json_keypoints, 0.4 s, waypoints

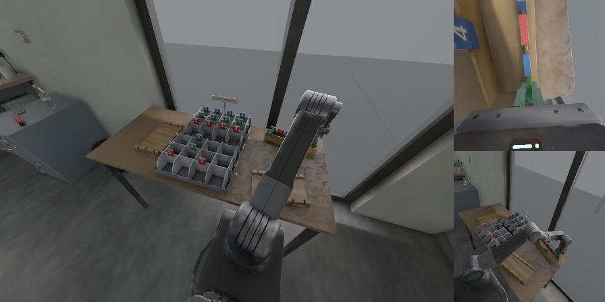R 741 -255 57, 0 0 -100, 98 -19 0, 10. Base. Head 19 46. Camera -90 25 691, 65 23 -72, 33 -95 0
{"arm": {"points": [740.8, -255.0, 176.6, 726.1, -252.0, 56.6, 755.6, -257.8, 56.6]}, "base": [0.0, 0.0, 0.000], "head": [0.332, 0.803]}

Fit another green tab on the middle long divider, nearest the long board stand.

{"arm": {"points": [734.1, -241.6, 237.1, 724.5, -239.7, 117.1, 744.4, -243.5, 117.1]}, "head": [0.331, 0.803]}
